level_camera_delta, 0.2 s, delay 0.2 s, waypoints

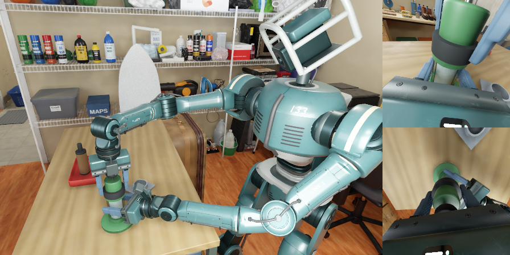R -233 490 594, -1 100 0, 90 0 44, 65. L -245 557 596, -94 20 28, 29 0 96, 55. Base. Camera 628, 1 42 91, 100 -2 0

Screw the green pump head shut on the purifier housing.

R500500500500506500520 L502500500500499499523 B500500500
